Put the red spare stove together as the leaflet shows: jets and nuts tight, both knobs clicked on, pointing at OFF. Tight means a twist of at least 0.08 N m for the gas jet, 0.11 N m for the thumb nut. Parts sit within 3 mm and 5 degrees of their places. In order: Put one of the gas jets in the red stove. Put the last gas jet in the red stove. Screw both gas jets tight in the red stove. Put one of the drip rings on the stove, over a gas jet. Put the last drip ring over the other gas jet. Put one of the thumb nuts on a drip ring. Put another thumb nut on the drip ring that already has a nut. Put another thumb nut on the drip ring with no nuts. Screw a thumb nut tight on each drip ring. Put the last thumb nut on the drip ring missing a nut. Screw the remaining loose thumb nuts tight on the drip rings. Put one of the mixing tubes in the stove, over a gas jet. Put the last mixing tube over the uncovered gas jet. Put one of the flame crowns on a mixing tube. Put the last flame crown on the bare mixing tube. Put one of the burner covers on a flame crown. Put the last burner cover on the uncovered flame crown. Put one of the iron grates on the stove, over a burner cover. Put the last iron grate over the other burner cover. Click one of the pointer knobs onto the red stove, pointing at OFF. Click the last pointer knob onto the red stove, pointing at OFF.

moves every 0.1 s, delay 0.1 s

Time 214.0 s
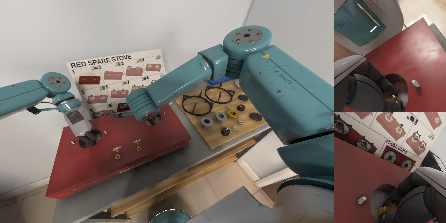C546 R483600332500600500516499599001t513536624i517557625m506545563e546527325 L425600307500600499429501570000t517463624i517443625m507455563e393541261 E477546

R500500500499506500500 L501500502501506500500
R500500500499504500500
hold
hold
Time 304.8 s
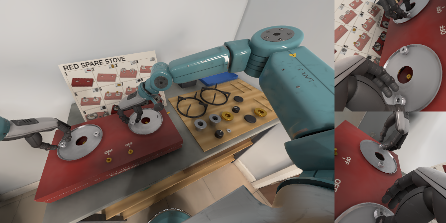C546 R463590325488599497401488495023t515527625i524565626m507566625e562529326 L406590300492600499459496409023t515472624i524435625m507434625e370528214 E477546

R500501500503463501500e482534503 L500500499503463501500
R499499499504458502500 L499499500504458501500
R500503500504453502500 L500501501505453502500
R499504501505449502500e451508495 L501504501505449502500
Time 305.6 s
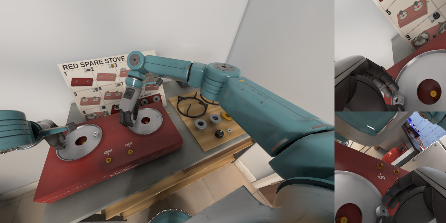C546 R463591325489599492476490403023t515528625i524565626m507566625e534546324 L406591300490599498574507433023t515472624i524435625m507434625e377526236 E477546

R500500500502496499500
hold
hold
hold
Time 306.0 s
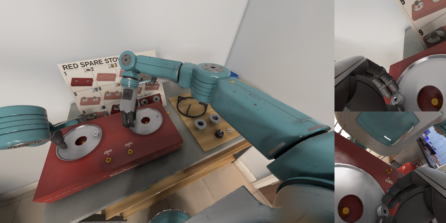C546 R463591325490599493491492401023t515528625i524565626m507566625e529545323 L406591300488599498583509445023t515472624i524435625m507434625e379526240 E477546

R500501500t501503500i500498500m500498500 L500501500t500499500
R500502500t501506500i500495500m500495500 L500502500t500495500i500504500m500504500
Rt500506500i500495500m500495500
R500501500t500506500i500494500m500494500 Li500504500
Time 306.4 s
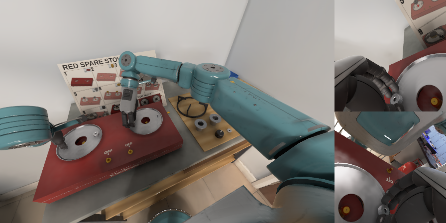C546 R463592325491599493490492401017t515531625i524562626m507563626e529546322 L406592300488599498583508444018t515470624i524437625m507436625e379526240 E477546

Rt500500499i500494500m500494500 Lt500501500i500504500m500504500
R500501500500504500500t500505498i500498499m500498499 L499500500500503499500i500504500m500504500
R500501500498522499500t501511496i499497498m499497497 L499501500498522499500t500499500i499500500m500499500
R500501501497542498500t502517495i499495497m499495496e549504513 L500501500496542498500t501493498i499501499m500500499
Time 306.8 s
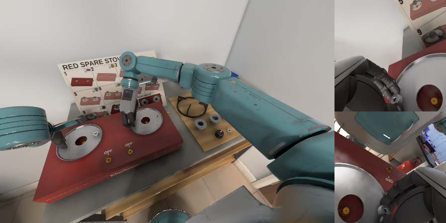C546 R463592325491599494485492401014t515531624i524559626m507560626e529546323 L406592300489599498580508440015t515470624i524441625m507440625e379526240 E477546

R500500500495553498500i499494498m499494497 L500500499495553498500t501487497i499503499m500502499
R500499499495554499500i498493498m500494498e558496508 L500499499496555498500t501485496i499505498m499506498e485505449
R500499499495550499500t502513496 L499499500496551498500t500488496
R500499499496545499500e537480500 L499499500496546498500t500488496i499506498m500507497
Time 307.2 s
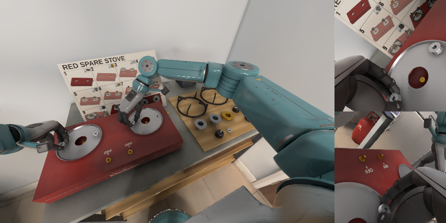C546 R463592325490599496423489437011t515534624i524560625m506560625e551546327 L406592299490599498519500402011t516466624i523441625m506439625e372528221 E477546

R499500500496541500500i499492497e524472499 L499499501497541497500
R499499500496536500500 L499499501498535498500
R499499500496532500500 L500499501498532498500
R499499500497530500500e500466495 L500499501498530499500
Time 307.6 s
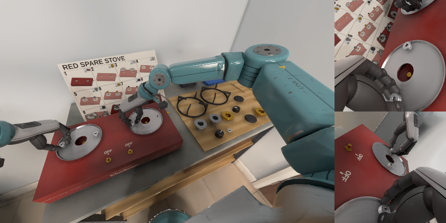C546 R463592325489599497401489489010t514534624i525559625m506559625e562536327 L406592300492600498464496407011t516467624i524441625m507440624e370529214 E477546

R499499500497530499500 L500499501498530499500e500509509
R499500500497530499500 L500499501498531499500e500517514
R499500500497530499500 L500499501497532499500
R499499500497533499500e490501501 L500499501497534499500t498487496i499504499
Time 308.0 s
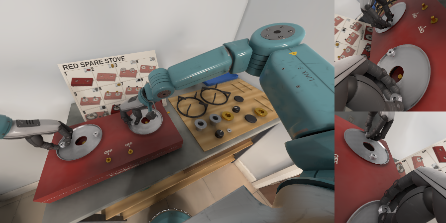C546 R463592325489599498405491531010t514534624i525559625m506559625e561525326 L406592300493600499428494431011t516467624i524441625m507440624e370533217 E477546

R499499501496542499500 L500499501496542499500
R499500501496551499500e466501500 L500499501495550499500
R499500501495555498500t505514496 L501500501495555498500
R499499501495556498500e449496493 L501499501495556498500
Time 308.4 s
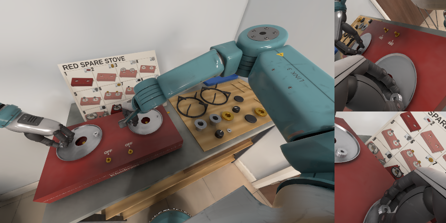C546 R463592324490599498441495581010t514534624i525559625m506559625e553526326 L405592300494600497401494487011t517467624i524441625m507440624e373536230 E477546

R499499502496556497500 L501500501494556499500e529498553
R499499501496556497500 L501500500494556499500
R499499501495556497500 L501500500495556499500t496488496i499506498m499505498e531497542
R500499501496551498500 L502499500495551499500e528491532
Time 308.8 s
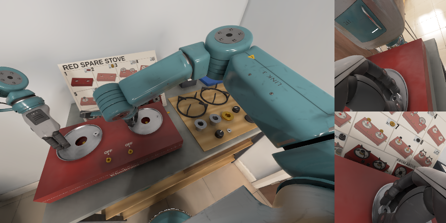C546 R463592325491600499517503599011t515533624i524558625m506559624e533526322 L405592300495600495422499562011t516467624i524441625m507440624e384537250 E477546

R500499500498532498500 L502499500496532500500
L502499500498513501500
hold
R501499501499501500500
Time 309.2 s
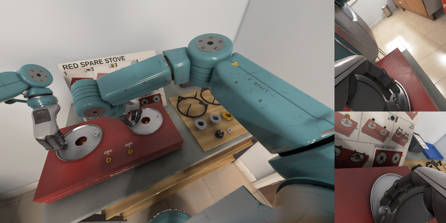C546 R463592324493600499552504585010t513533624i524558625m506559625e523529319 L406592300494600494451502587011t515467624i524441625m506440624e391535259 E477546

hold
Rt507514495i498495498m500496498 Li499505498
Rt503507498i499498499m500498499 L501498500t499494498i500502499m500502499
R501498501t500499500i501500500m500500501 L501497500t500501500i500499500m500499500
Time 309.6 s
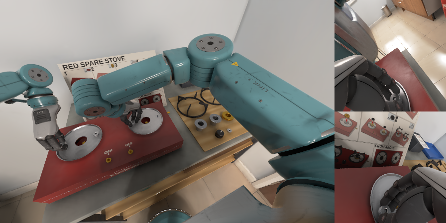C546 R463592325493600499552505585010t513533624i524558625m506559625e523529319 L406592300493600494451502587011t515467624i524441625m506440624e391535259 E477546

R501496501501487500500i500501500m500501500 L501496500500486501500
R501494500503465501500t500499500i500502500m500502500 L501495499502464502500t500502500i500499500m500498500e484495482
R501494500504451501500t500499500i500503500m500503500 L500495499504449503500t500502500i500498500m500497500e474494468
R501495499504446501500t500498500i500504500m500504500 L500494499505445503500t500503500i500497500m500497500e470494459
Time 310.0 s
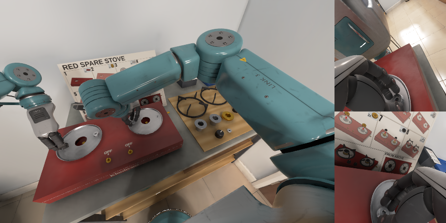C546 R463590325492600500523502597014t513531625i524559624m506561625e527527321 L406591300494600494425499566015t515469624i524439625m506439624e388534255 E477546

R501497499504445502500t501496500i500505501m500504500e550495512 L499496499505444502500i500496500m500497500e471495453
R501499500504445502500t502497500 L499498499505444502500t500502500m500498501e473497449
R501500500504445502500t502499500 L499500499505444502500
R501500500504445502500i500502500e546505503 L500500499505444502500i500499500e483493450
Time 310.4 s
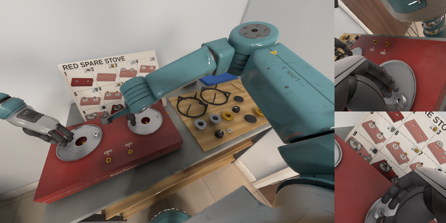C546 R463589325490600499447496584022t514527625i524564625m506565625e547525325 L406589300493600496401493492021t515471624i524435625m506435625e376532237 E477546

R501501501504451502500 L500500499505450501500m501499500
R501500501503460502500e518491497 L501500499505459500500
R500500501502467502500 L500501499504466501500
R499499502502470502500 L499500499503468501500
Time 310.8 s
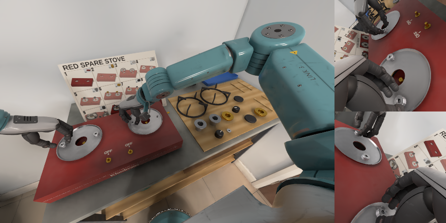C546 R463590325490599498406491533023t515528625i524566625m506565625e560525326 L406590300493600498428494431023t515472624i524434625m507434625e371530220 E477546

R500500502502470502500e506515503 L500500499502469501500
R500500502502470501500e505534506 L501500500502470501500
R500500501503470501500e502544506 L501500500503470501500e499500496
R500500500503468501500e493547504 L501500500503467501500
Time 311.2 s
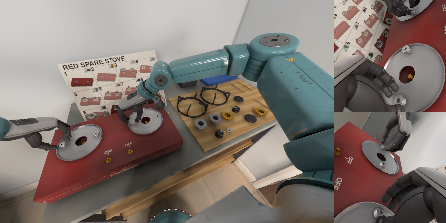C546 R463589325489599496401488491023t515528625i524566625m506565625e563530326 L406590300492600498464495407023t515472624i524434625m507434625e371527214 E477546

R500500500503462502500 L500500499503461501500e500503509
R500501500504457502500 L500500501504457502500
R499502500505452502500 L500502502505451502500
R499503500505448502500 L500502501506447502500
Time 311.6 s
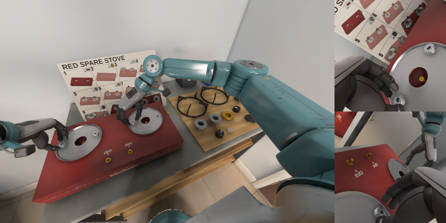C546 R463589325489599495422488439023t515528625i524566625m506565625e556545327 L406589299491600498521500402023t515472624i524434625m507434625e371527217 E477546

R499506500505445502500e439501490 L500505500505444502500e520491555
R499507500505447501500e438492485 L500506501505446503500e524493557
R500504500504465501500e458491488 L500504500503464503500
R500501500503486500500 L501502499501485501500
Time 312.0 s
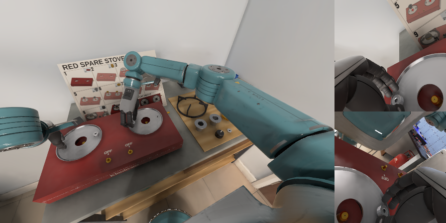C546 R463591324490599492484490402023t515528625i524566625m506565625e533547324 L406591300489599499582508443023t515472624i524434625m507434625e378525237 E477546

R500500500502497499500
R500500500
hold
Rt500506500i499495500m500496500 Lt500496500i500504500m500505500
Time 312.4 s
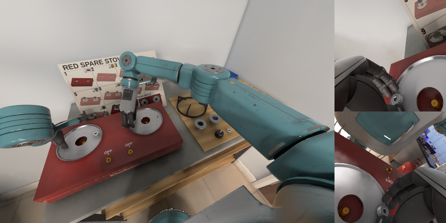C546 R463592325491599493490492401023t515528625i524566625m506565625e529546322 L406592300489599498585509448023t515472624i524434625m507434625e380525241 E477546

R500502501 L499501500
Rt500506500i500495500m500496500 L499502501t500496500i500504500m500505500
Rt500500499i500495500m500496500 Lt500499500i500505500m500505500
Rt500502499i500499500m501500500 Lt500501500m500505500
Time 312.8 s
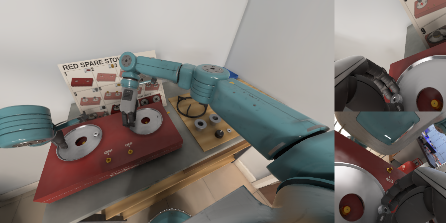C546 R463592325491599493490492401015t515532625i524562626m506562625e528546322 L406592300489599498585509448016t515469624i524439625m507439625e380525242 E477546

Rt501508498i499497499m500498499 Li500505500m499500500
R500501500499510500500t501514496i499495498m500496498 L500501500499510500500
R500501500498531499500t502516495i499494497m499494497 L500501499497532499500t501493498i499501499m499504498
R500501500496549498500i499493498e557505514 L500500499495549498500t501488497i499503498m500507497
